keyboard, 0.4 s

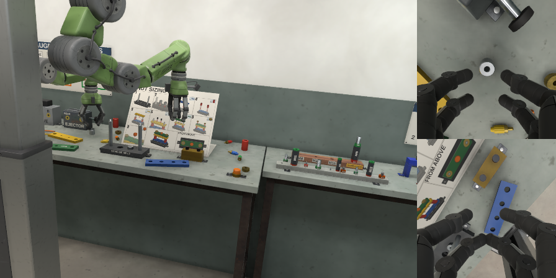R -105 313 1278, 0 100 0, 41 0 -91, 33, tips 18 -24 146, 18 24 146, -18 4 146, -18 -7 146. L -538 435 1542, 0 100 -1, 88 0 48, 34, tips 18 25 147, 18 -25 146, -18 -25 147, -18 25 147. Base. Camera 499, 2 30 96, 100 -7 0

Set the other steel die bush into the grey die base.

L> d1 f4 s1
